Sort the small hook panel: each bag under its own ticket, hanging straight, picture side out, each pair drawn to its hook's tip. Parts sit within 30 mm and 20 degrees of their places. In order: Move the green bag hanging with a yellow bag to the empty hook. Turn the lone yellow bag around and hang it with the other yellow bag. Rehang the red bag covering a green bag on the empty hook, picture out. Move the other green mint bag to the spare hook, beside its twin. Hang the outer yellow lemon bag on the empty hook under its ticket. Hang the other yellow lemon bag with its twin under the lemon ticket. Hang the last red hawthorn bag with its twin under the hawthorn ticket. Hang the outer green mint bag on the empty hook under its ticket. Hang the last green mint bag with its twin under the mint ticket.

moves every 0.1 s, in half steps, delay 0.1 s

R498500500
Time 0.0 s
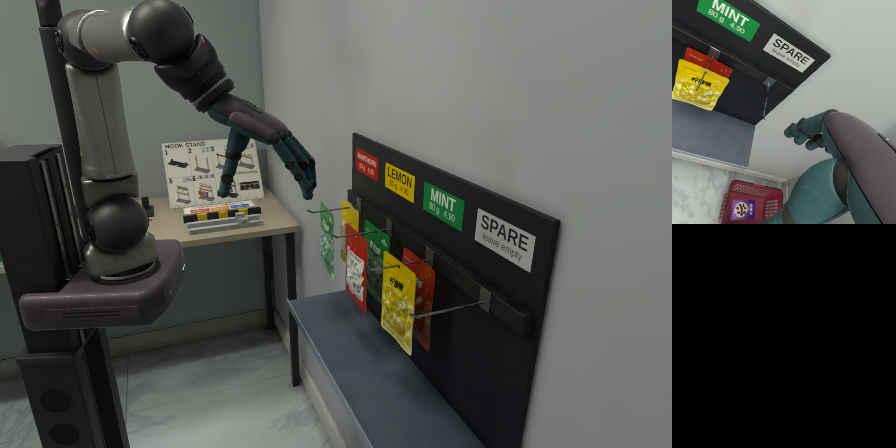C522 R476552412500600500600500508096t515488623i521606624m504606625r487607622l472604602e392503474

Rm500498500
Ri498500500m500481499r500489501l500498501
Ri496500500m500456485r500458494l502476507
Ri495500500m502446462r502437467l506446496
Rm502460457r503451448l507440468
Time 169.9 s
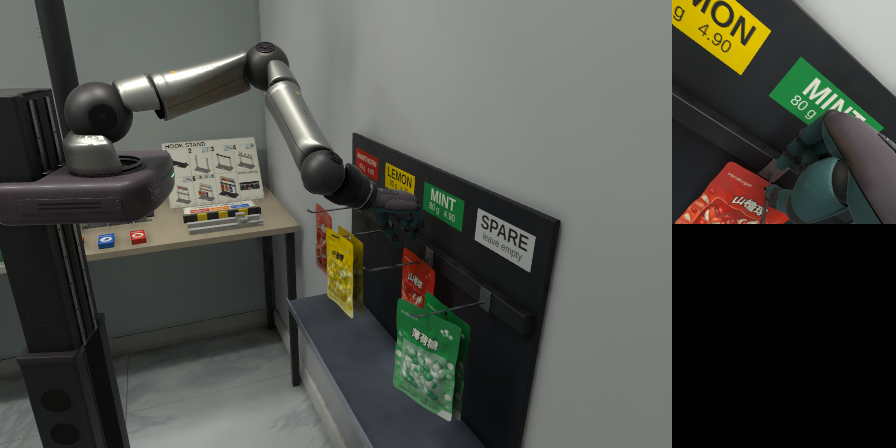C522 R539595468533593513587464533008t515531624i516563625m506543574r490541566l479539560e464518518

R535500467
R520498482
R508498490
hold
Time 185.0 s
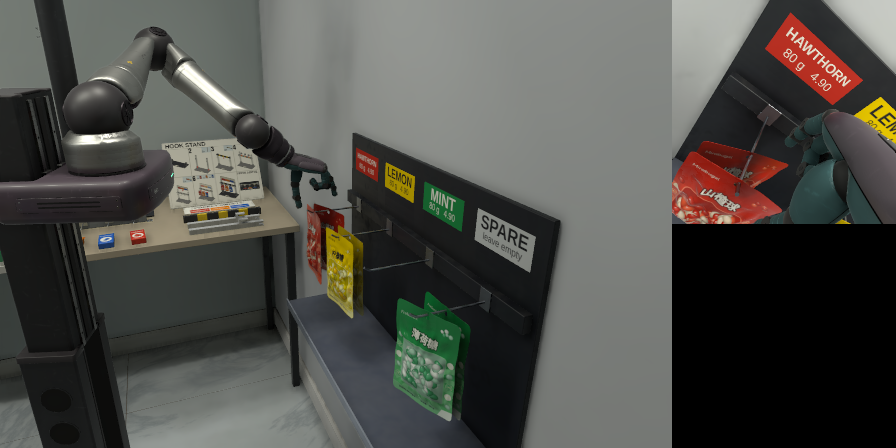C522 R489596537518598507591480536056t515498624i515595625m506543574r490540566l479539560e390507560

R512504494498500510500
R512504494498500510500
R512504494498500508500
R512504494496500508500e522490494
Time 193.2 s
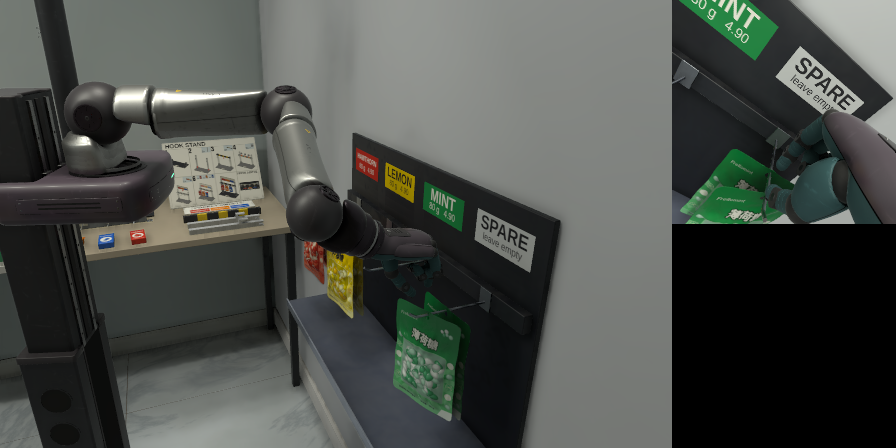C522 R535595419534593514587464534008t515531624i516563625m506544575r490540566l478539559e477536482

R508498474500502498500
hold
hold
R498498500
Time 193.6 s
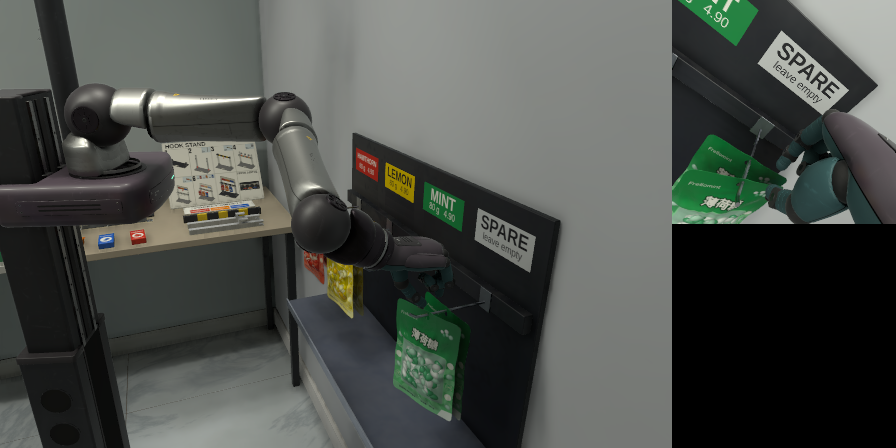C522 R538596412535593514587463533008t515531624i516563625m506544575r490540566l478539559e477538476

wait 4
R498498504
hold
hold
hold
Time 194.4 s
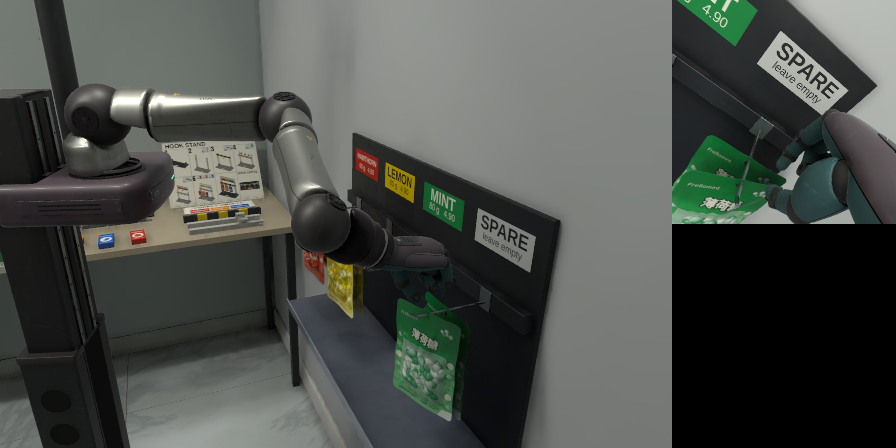C522 R538596413535593513587463533008t515531624i516563625m506544575r490540566l478539559e477538476

hold
R498500502498496502500
R502504502496494506500
R506510502492488512500
R508514504490484518500
R512520506486478524500
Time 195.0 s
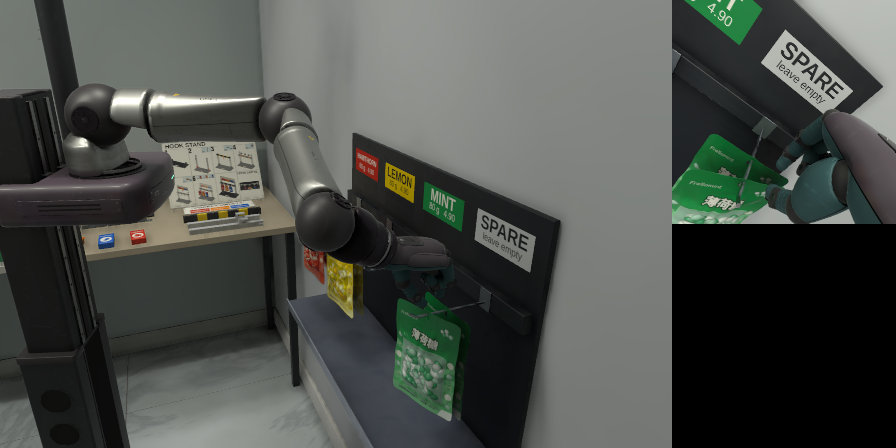C522 R538597413531594513587467537008t515531624i516563625m506544575r490540566l478539559e477539475

R514524508482474528500
R516526508480472530500
R516528506482474528500
R512536506484478526500
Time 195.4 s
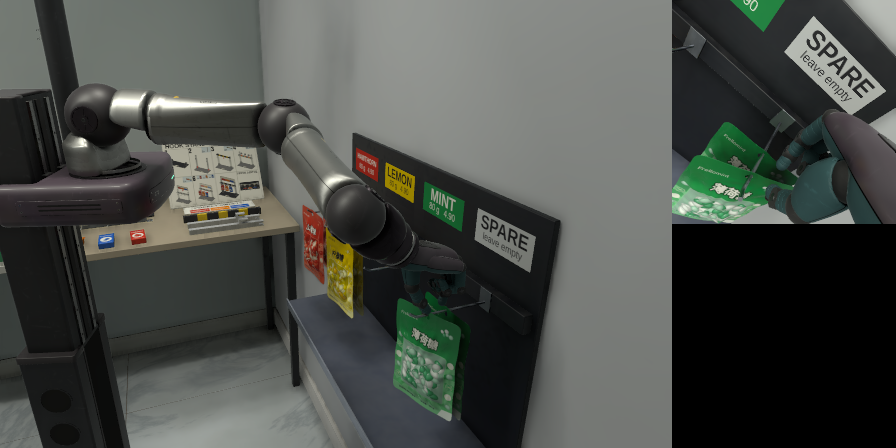C522 R540601414514599507584484552008t515531624i516563625m506544575r490540566l478539559e476542472

R508546504488484522500
R504548504492492516500
R502540502494496510500
R500524502
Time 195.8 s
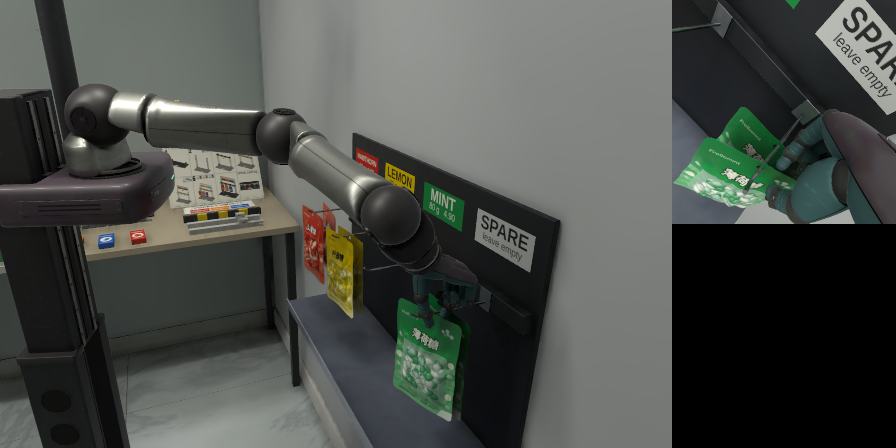C522 R542607414502600502581497559008t515531624i516563625m506544575r490540566l478539559e476545469

hold
hold
R498500500500500500500t500505500i500496500
hold
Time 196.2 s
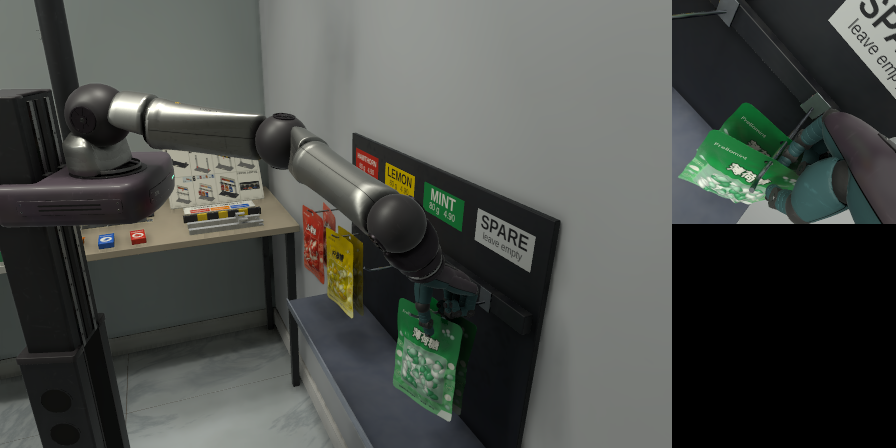C522 R542610414500600500580500560007t515531624i516563625m506544575r490540566l478539559e476546469

Ri500495500
Rt500504500i501495500
Rt500504500i501495500
Rt500504500i501495500
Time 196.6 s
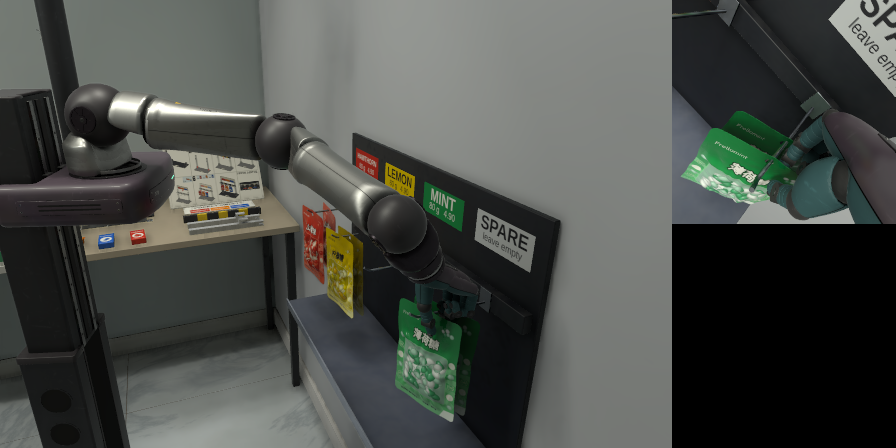C522 R542611414500600500580500560000t515537624i516557626m506544575r490540566l478539559e476547468

Rt499504500i500495500
Rt499504500i500495499
Rt500506500i501493498
Rt500508499i501493498
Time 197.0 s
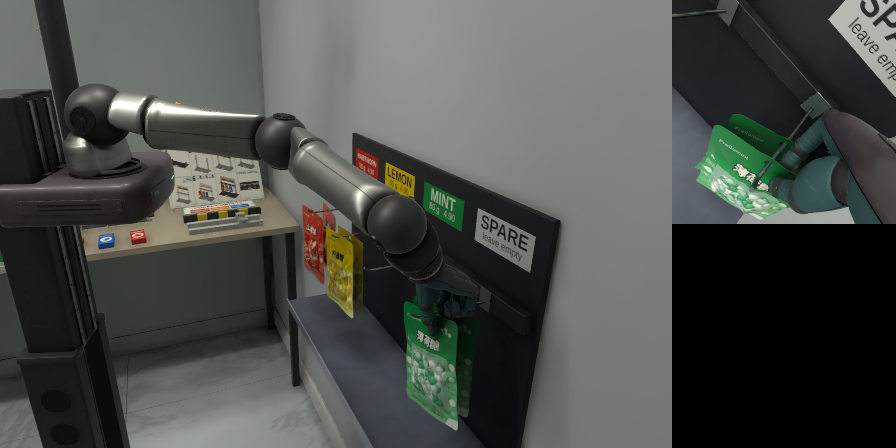C522 R542611414500600500580500560000t515538625i516554626m506544575r490540566l478539559e476547468

Rt500507498i501495499m500500499
Rt499507497i501493498m500500497r500500498l501500498
Rt498507497
Rm500500497r500500497
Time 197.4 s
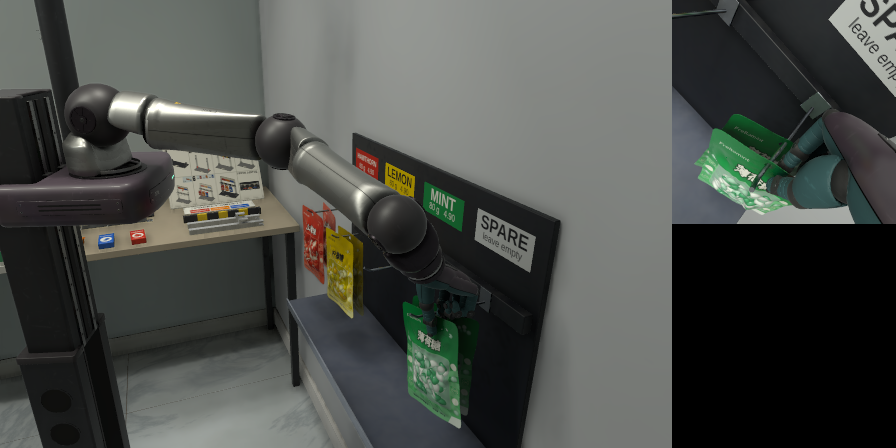C522 R542611414500600500580500560000t517537626i516553626m506544573r490540566l478539559e476547468

Rr500501498l500501498
hold
hold
Rm500500499r500500499
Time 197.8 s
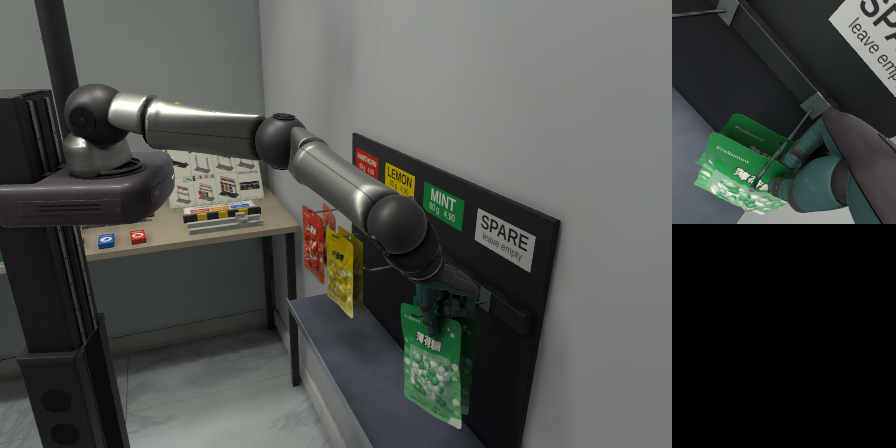C522 R542611414500600500580500560000t515538625i516554626m506544570r490541563l479540556e476547468

hold
hold
hold
hold
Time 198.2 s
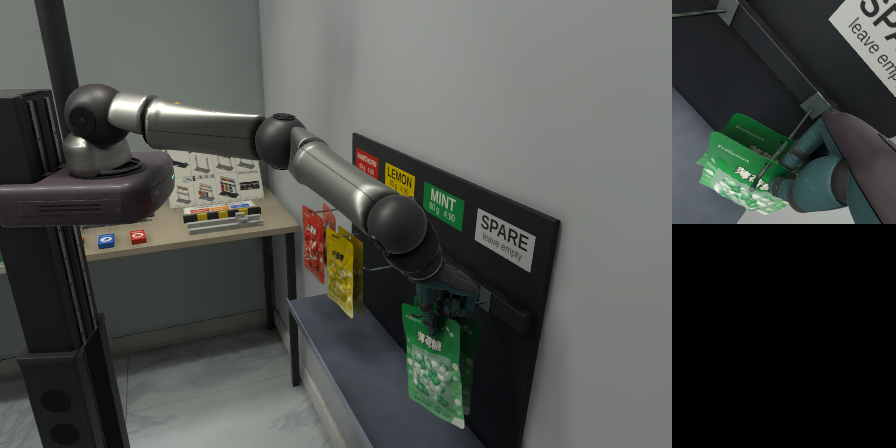C522 R542611414500600500580500560000t515539625i516554626m506544570r490541562l479540556e476547468

hold
hold
hold
R494496500500504500500
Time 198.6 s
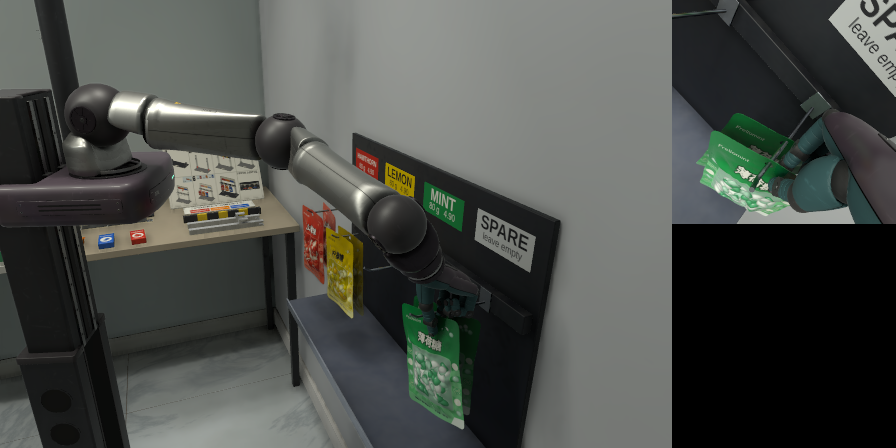C522 R542611414500600500580500560000t515539625i516554626m506544570r490541562l479540556e476547468

R490496498500510500500
R486494496500516500500
R480492494500522500500e500504528
R478492494500526500500
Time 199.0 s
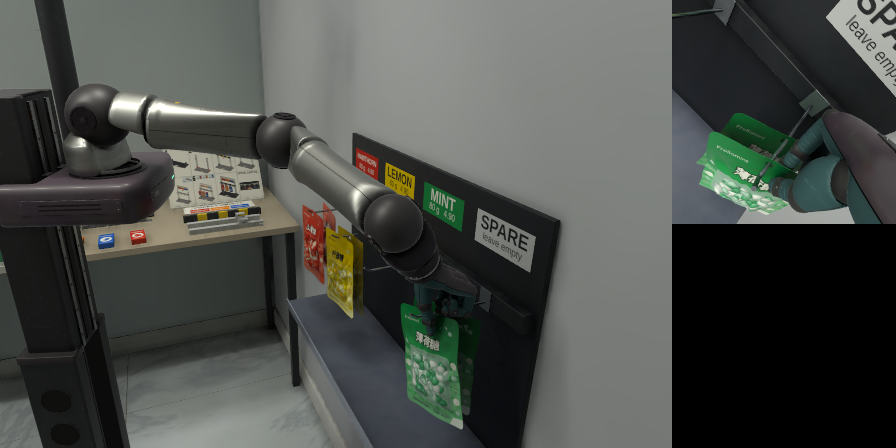C522 R541610414500600500583500555000t515539625i516554626m506544570r490541562l479540556e476546471

R474492492498528500500
R476492492498528500500
R472488490500526500500
R468482488500518500500
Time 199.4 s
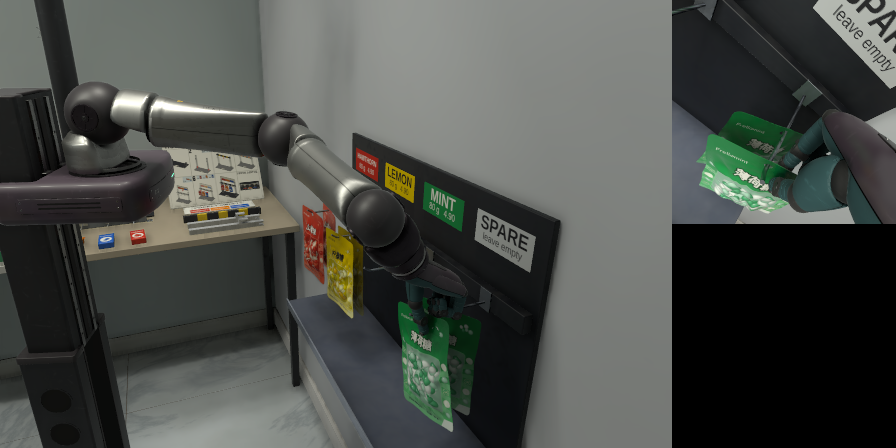C522 R537609412500600500591500542000t515539625i516554626m506544570r490541562l479540556e476546477

R460478487
R454474487
R450474491
R442474503e500494520
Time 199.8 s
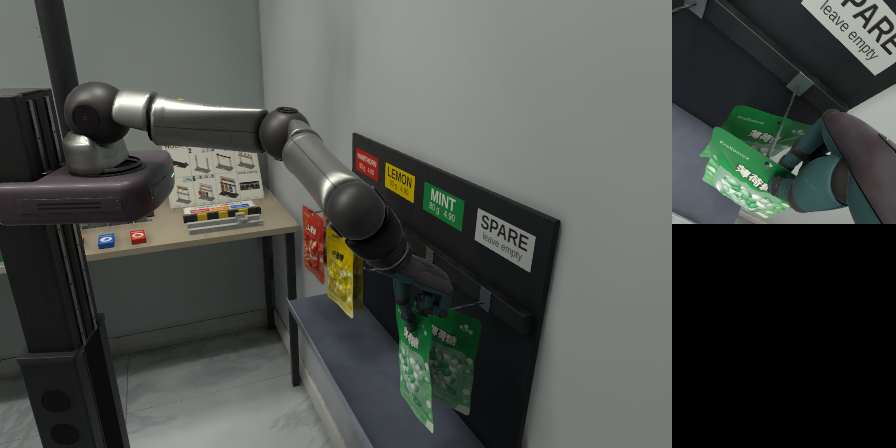C522 R531606410500600500593500536000t516539625i516554626m506544570r490541562l479540556e476544479

R432478523500500502500e499496540
R429482555e493502574
R431486587
R436492613
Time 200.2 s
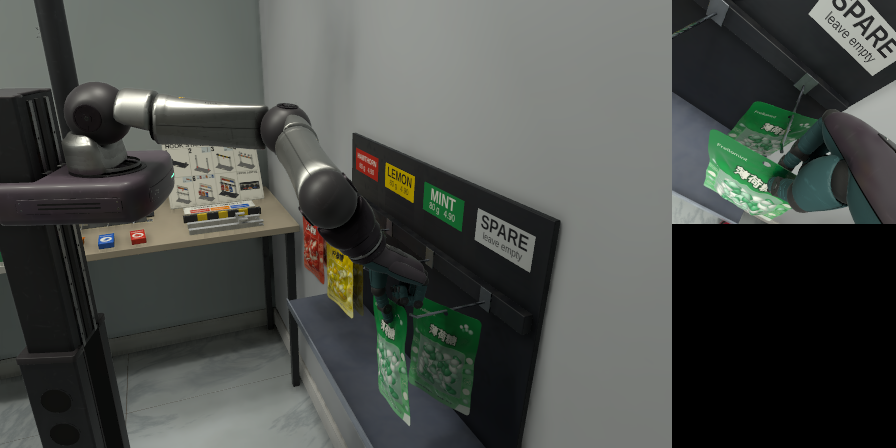C522 R522603413500600500593500536000t516539625i516554626m506544570r490541562l479540556e476544484

R442496629e470498630
R454496633e462498629
R468494629e456498623
R482492614e454496611
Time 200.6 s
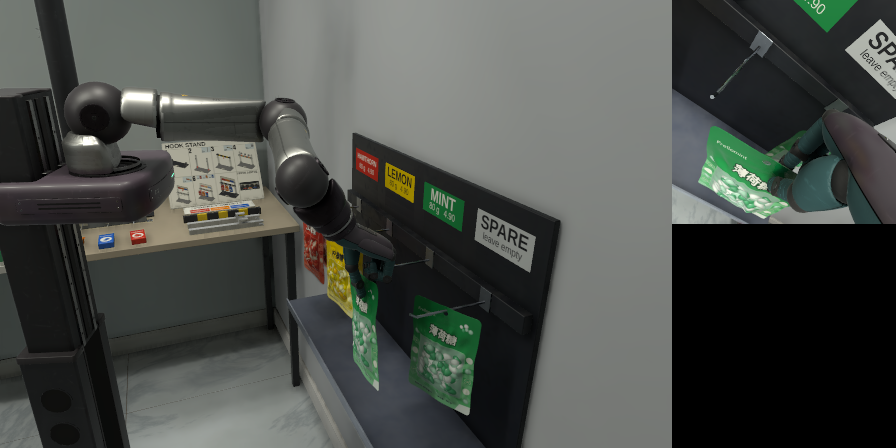C522 R513602435500600499593500536000t516539625i516554626m506544570r490541562l479540556e470543509

R494494598
R499494574
R501496552
R500496528
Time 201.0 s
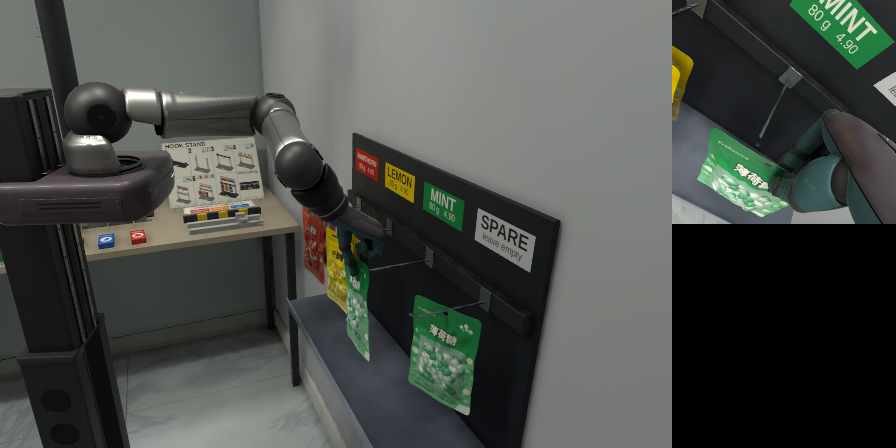C522 R512601450500600500593501536000t515539625i516554626m506544570r490541562l479540556e464542522

hold
hold
hold
hold
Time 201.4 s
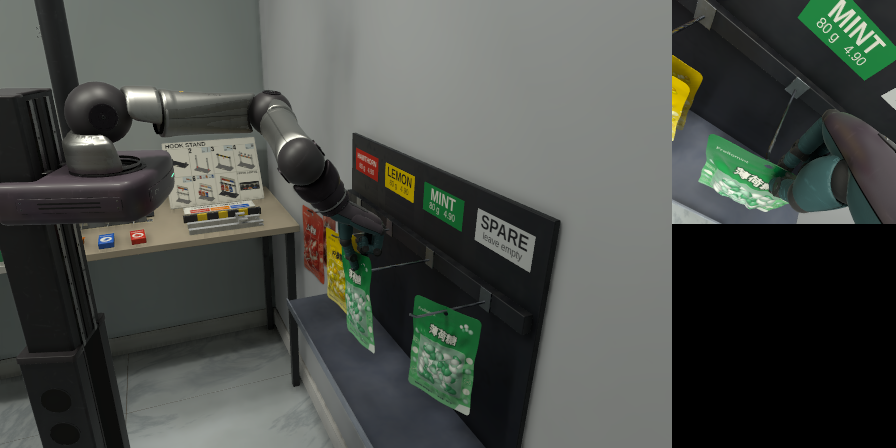C522 R512601453499600500593501536000t514539625i516554626m506544570r490541562l479540556e463542523

hold
hold
R498498496
hold
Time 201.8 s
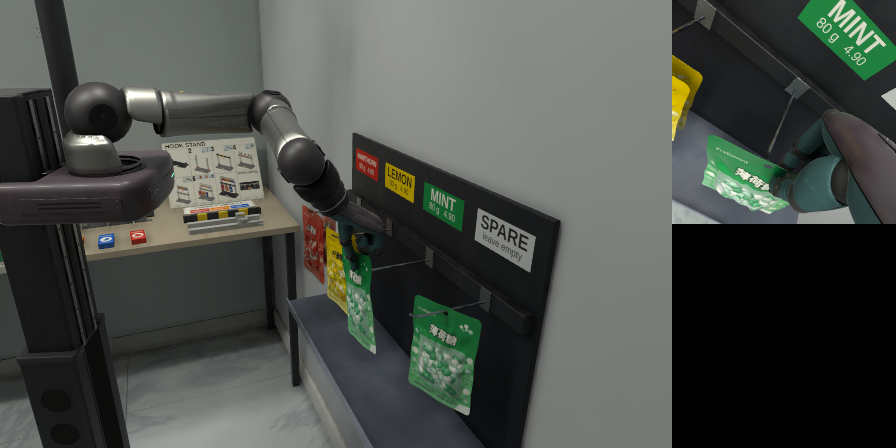C522 R512601453499600500593501536000t514539625i516554626m506544570r490541562l479540556e463542523

hold
hold
R498500498
hold
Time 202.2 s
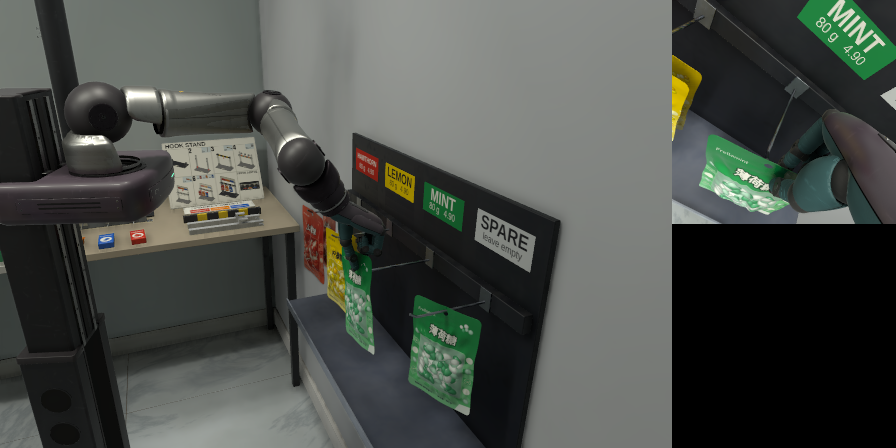C522 R512601453499600500593501536000t514539625i516554626m506544570r490541562l479540556e463542523

hold
hold
R498498498
hold
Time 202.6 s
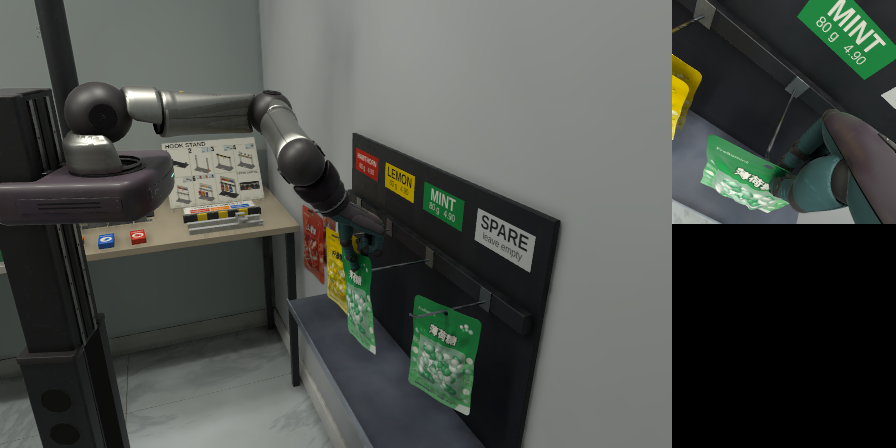C522 R512601453499600500593501536000t514539625i516554626m506544570r490541562l479540556e463542523

hold
hold
hold
hold
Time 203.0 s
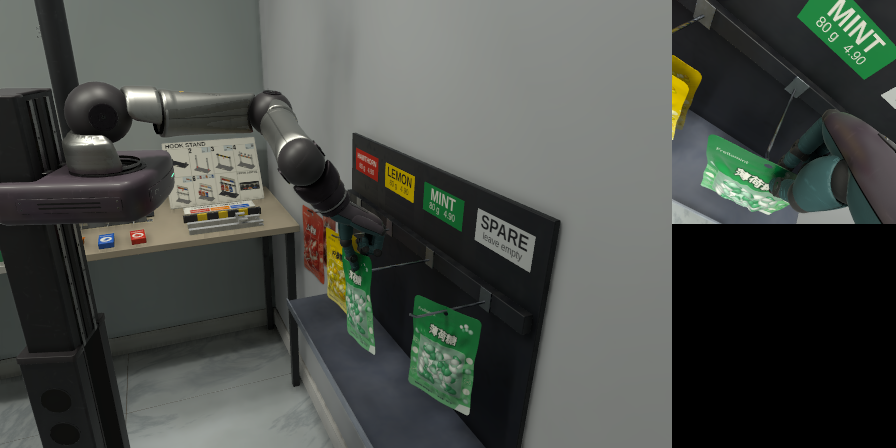C522 R512601453499600500593501536000t514539625i516554626m506544570r490541562l479540556e463542523

hold
R504506500
R510516502
R514522504
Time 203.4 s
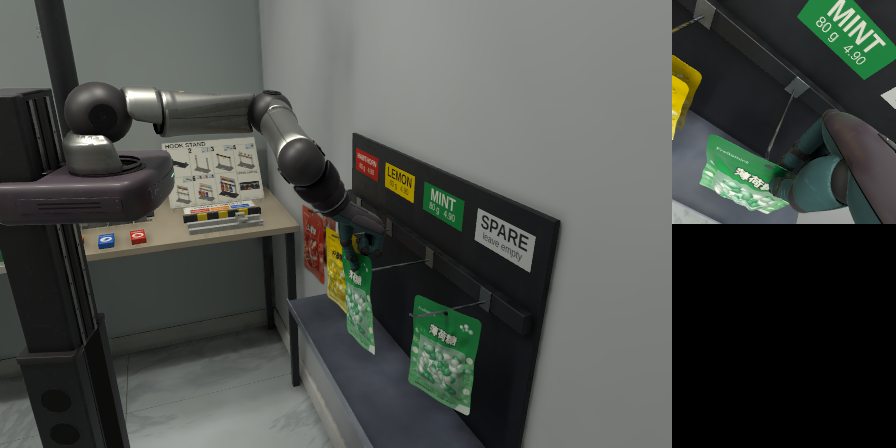C522 R512602453499600500593501536000t514539625i516554626m506544570r490541562l479540556e463542523

R516524502
R516520500
R516518500500500498500
R516514500e500514498
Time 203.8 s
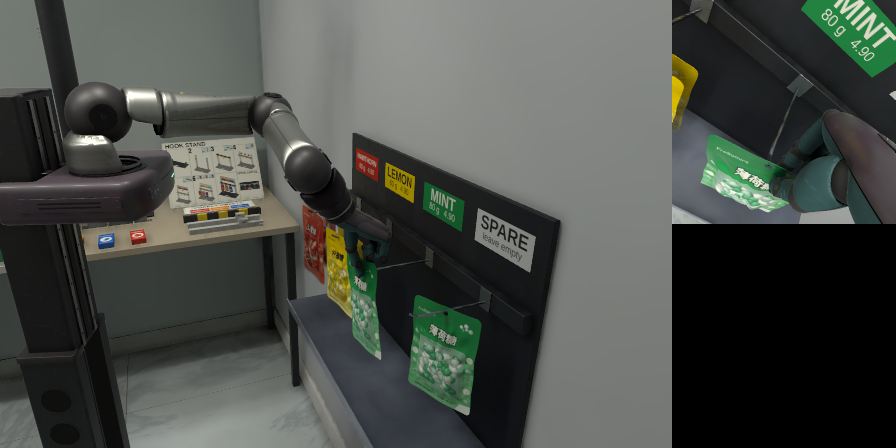C522 R515605453499600500593501536000t514539625i516554626m506544570r490541562l479540556e464543522

R516514500
R516514502
R516514506
R518512508
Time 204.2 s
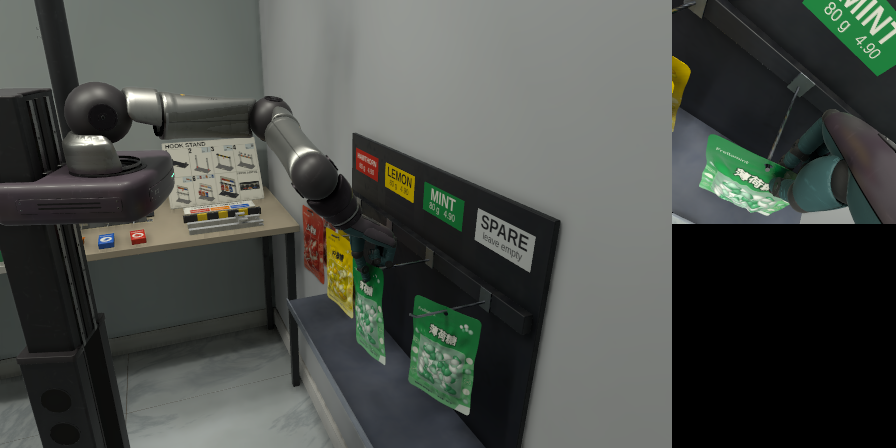C522 R518608454500600500593500536000t514539625i516554626m506544570r490541562l479540556e464545522

R524510512
R534506513
R542502515
R548500517e502502496
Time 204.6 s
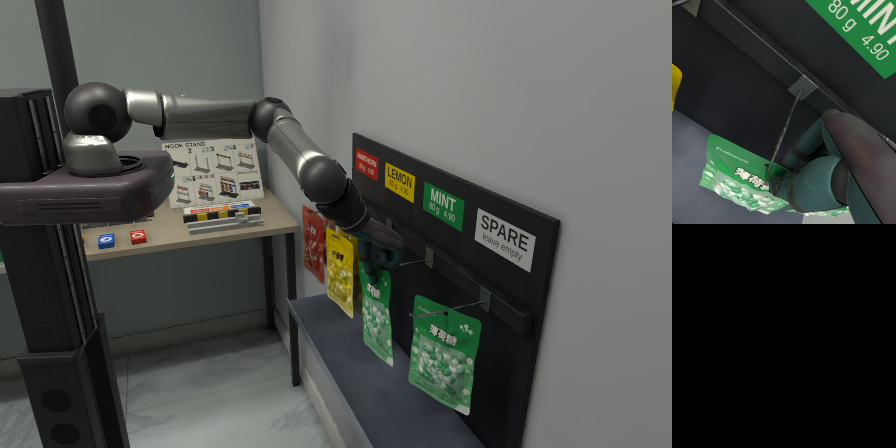C522 R523610456500600500593500536000t514539625i516554626m506544570r490541562l479540556e464545522

R548498517e502504496
R540498515
R532498512
hold
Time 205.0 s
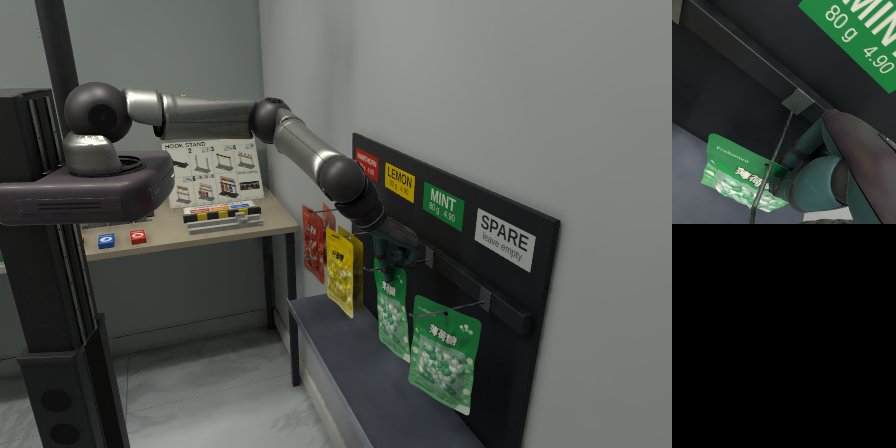C522 R530610458500600500593500536000t514539625i516554626m506544570r490541562l479540556e464545521

R508498502
hold
hold
hold
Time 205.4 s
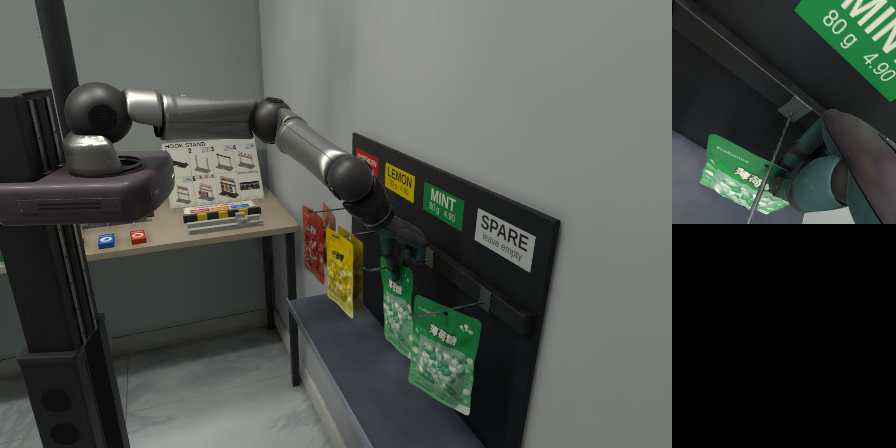C522 R532610459500600500593500536000t514539625i516554626m506544570r490541562l479540556e464545521

hold
hold
hold
hold
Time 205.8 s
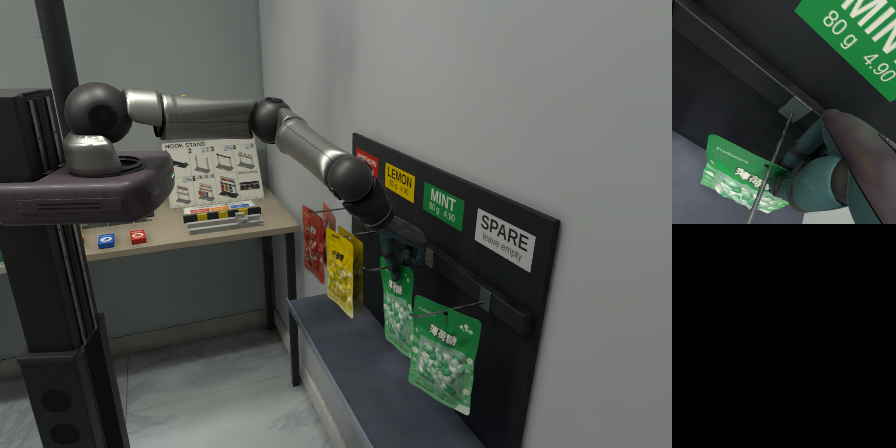C522 R532610459500600500593500536000t514539625i516554626m506544570r490541562l479540556e464545521

hold
hold
hold
R496504496
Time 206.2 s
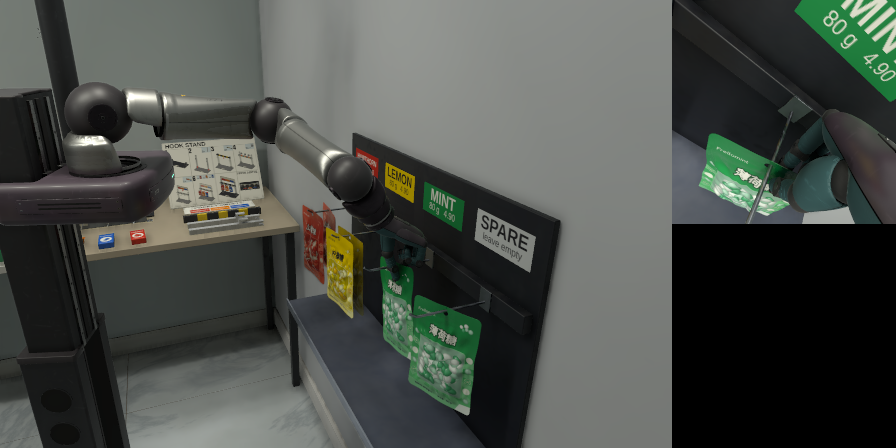C522 R532610459500600500593500536000t514539625i516554626m506544570r490541562l479540556e464545521

R492508496
hold
hold
R496500498t501504499i501496499m500500501r500500501l500500501
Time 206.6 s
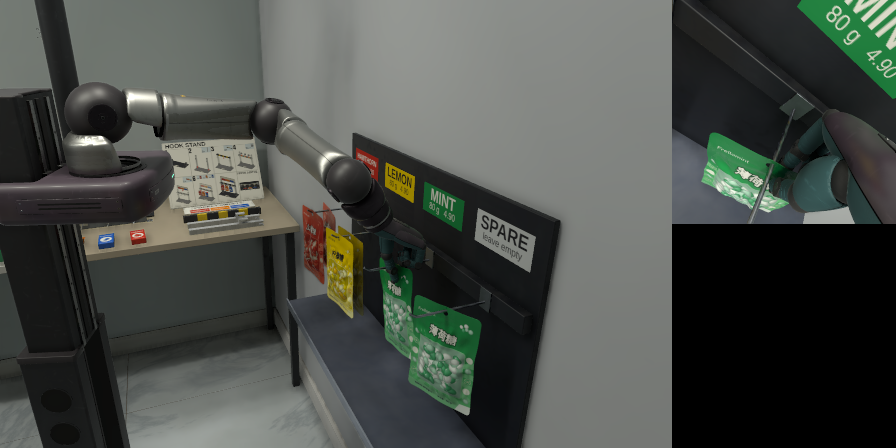C522 R531611459500600500593500536000t514538625i516554626m506544570r490541562l479540556e464546521

Rt502499499i500502499m500500503r500500502l500500502
Rt502496499i499507499m500500504
Rt501496499r500500502l500500502
Rm500500502r500500502
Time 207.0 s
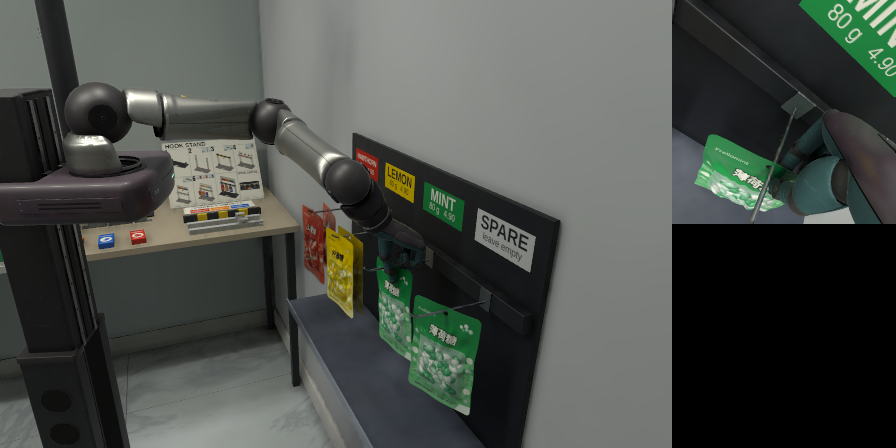C522 R531611459500600500593500536000t515536624i516556626m506544573r490540564l478540558e464546521

hold
Rr500500501l501499501
R498498498
hold
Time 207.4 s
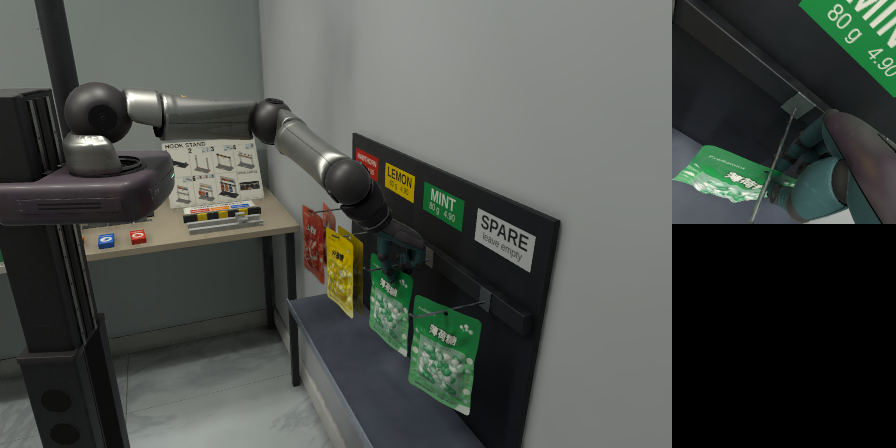C522 R531611459500600500593500536003t515534624i516560625m506544574r490540566l478540559e464546521

R498496498
hold
hold
hold
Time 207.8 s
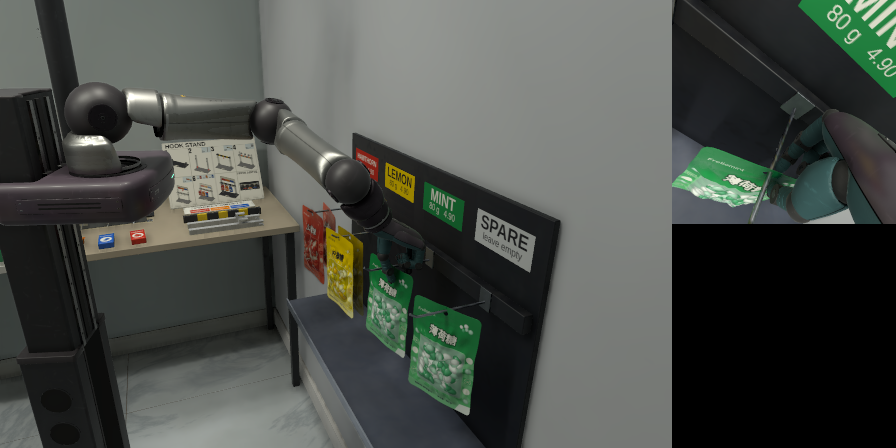C522 R531611459500600500593500536003t515534624i516560625m506544574r490540566l479539560e464546521

R498496498
R498494498
R498490498
R498478498
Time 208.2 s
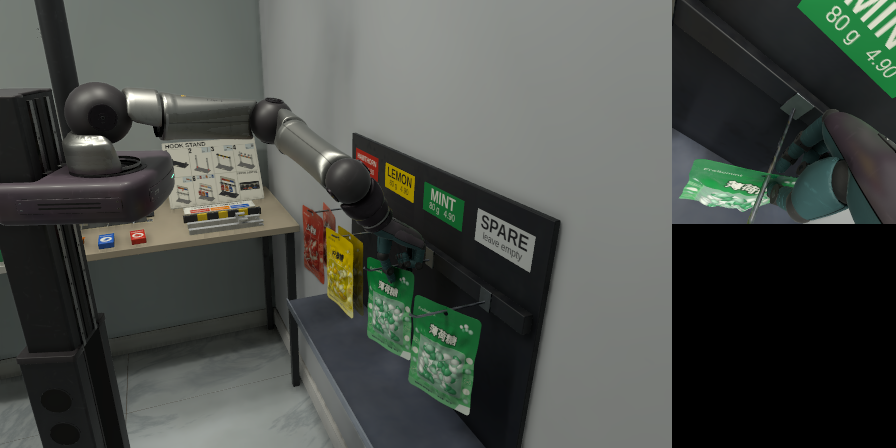C522 R531611459500600500593500536003t515534624i516560625m506544574r490540566l479539560e464545521

R498462498t500496500i500503500
R496448498502500496500e502480500
R494440498506500490500
R490444496510500480500
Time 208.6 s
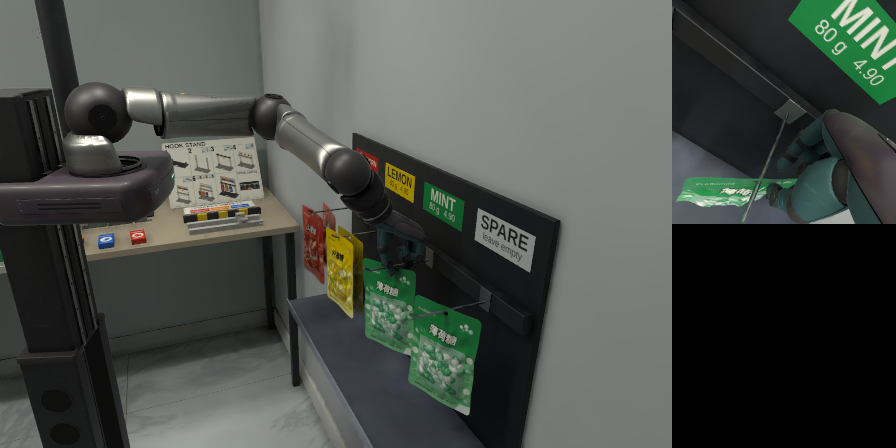C522 R531606459500600500593500536007t515531624i516562625m506544574r490540566l479539560e464543521

R488452494512500472500
R486464492512500468500
R486472494512500470500
R490480494510500476500
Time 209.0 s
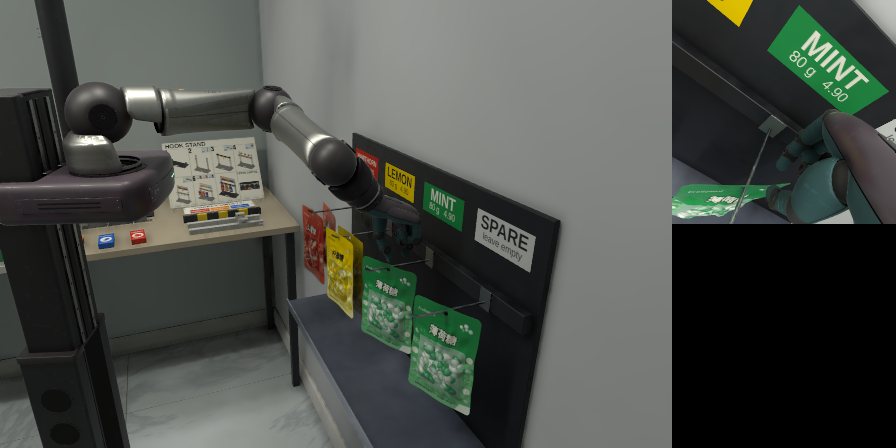C522 R530598459513599505592486536008t515530624i516563625m506544574r490540566l479539560e464539522

R492486496508500484500
R494492496504500490500
R496496496
hold
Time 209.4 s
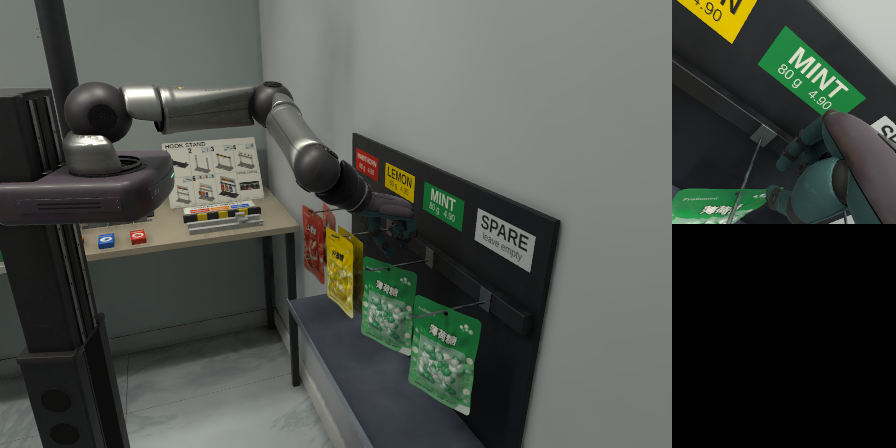C522 R530595458525596509590474535008t515530624i516563625m506544574r490540566l479539560e465537521

hold
hold
hold
hold
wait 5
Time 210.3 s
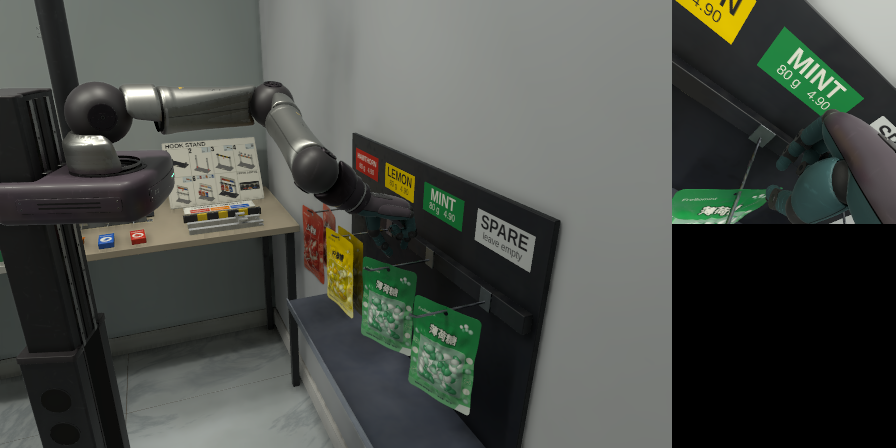C522 R530595458525596509590473535008t515530624i516563625m506544574r490540566l479539560e465537521

R500500496500496500500
R502502494498492500500e506516488
R508506492496484498500
R512508488494476498500
R518512486492466498500
